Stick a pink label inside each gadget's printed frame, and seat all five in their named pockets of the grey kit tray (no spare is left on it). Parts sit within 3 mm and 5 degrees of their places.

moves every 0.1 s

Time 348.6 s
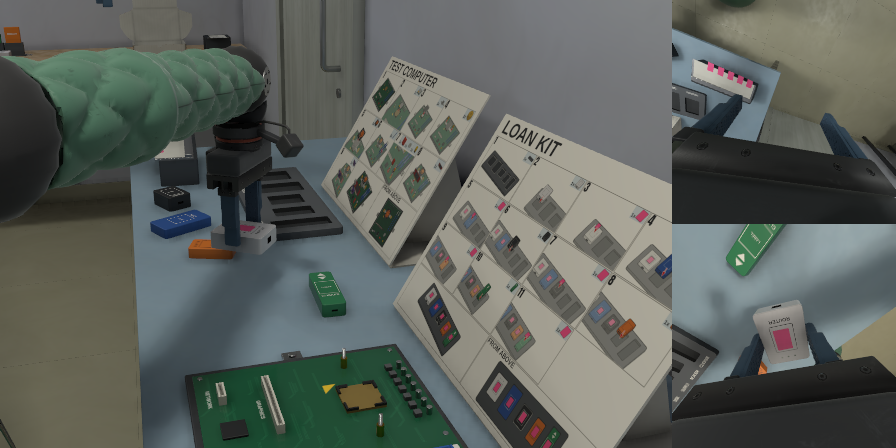C521 R466590483500600499476499403058e439522361 L366525669500600500459500591110e240488670

R500499552501458500500e535484552
R500499553501457500500e533487553
R500498551501458500500e529489552
R500499551501458500500e528494554
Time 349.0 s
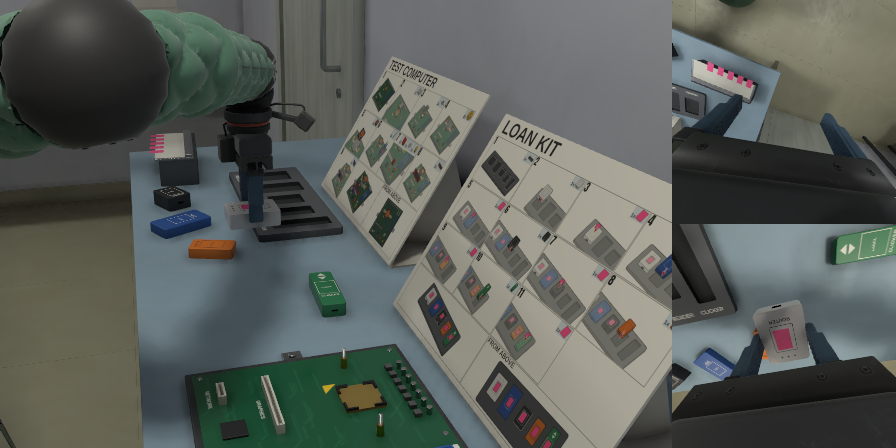C521 R466590505500600499537499407058e452515382 L366525669500600500459500591110e240488670

R500499552501457500500e526495555
R501499552501457500500
R501498551501458499500
R501499551501458499500
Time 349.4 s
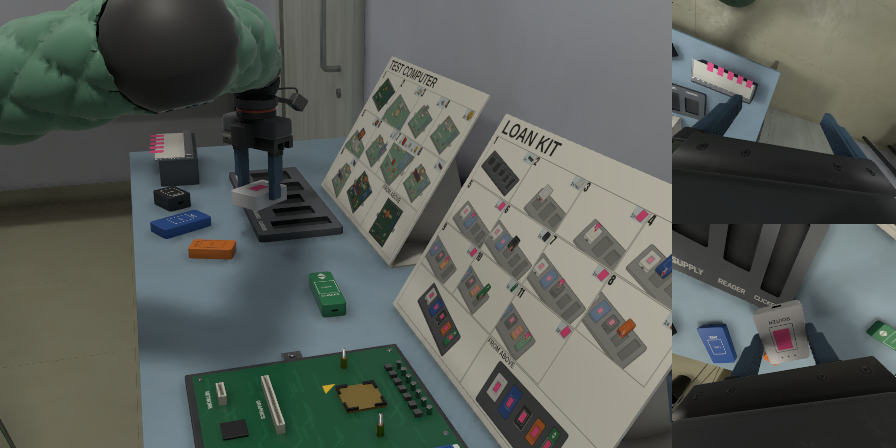C521 R466590529500600499586500448058e462513404 L365525669500600500459500591110e240488670

R501499550501458500500e517504554
R501499550500458500500e514502555
R500499552500458500500e513506556
R500499552501458500500e511510555
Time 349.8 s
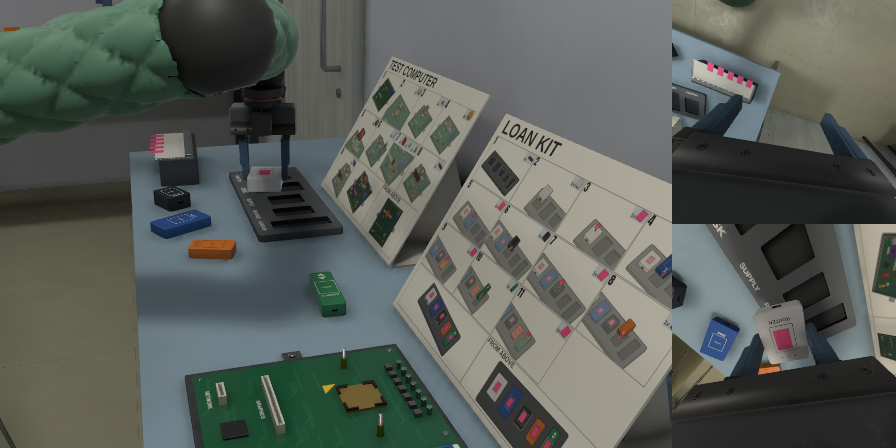C521 R467590551500600499600500508058e468514427 L365525669500600500459500591110e240488669

R501499550501458500500e508509553
R501500550501457500500e506511554
R501500550500458500500e504512556
R500501551500458500500e502513557
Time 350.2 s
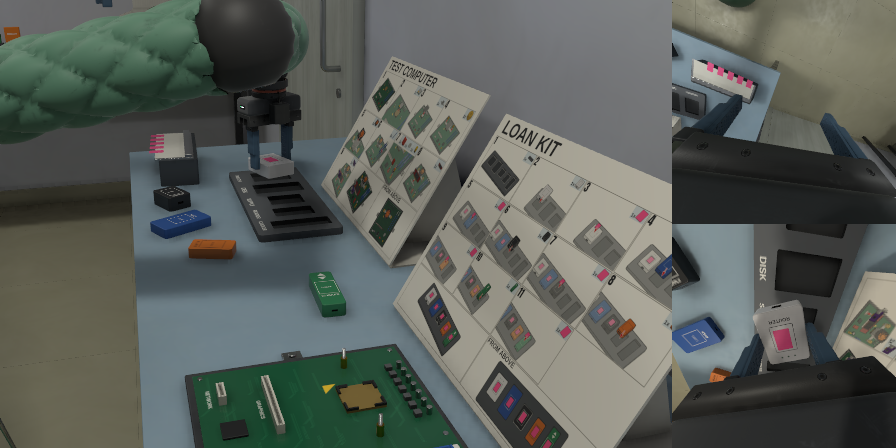C521 R467591573499600499576501565058e471518448 L365525669500600500459500591110e240488669

R500501552501457500500
R501502551501457499500
R501502550501458499500
R501504547501460500500
